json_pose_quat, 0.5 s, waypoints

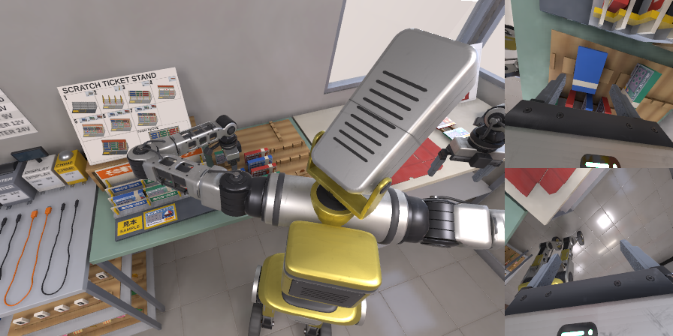R 286 -373 277, 0 0 -100, 0 -100 0, 110. L 354 341 102, 0 0 -100, 85 53 0, 82. Base. Camera -286 97 852, 64 16 -75, 20 -98 -3
{"right": {"position": [0.286, -0.373, 0.277], "rotation": [0.000, -1.000, 0.000, 0.000], "gripper": 0.110}, "left": {"position": [0.354, 0.341, 0.102], "rotation": [0.001, -0.484, -0.875, 0.000], "gripper": 0.082}, "base": [0.000, 0.000, 0.000]}

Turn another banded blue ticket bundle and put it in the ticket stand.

{"left": {"position": [0.354, 0.337, 0.087], "rotation": [0.000, -0.482, -0.876, 0.000]}}
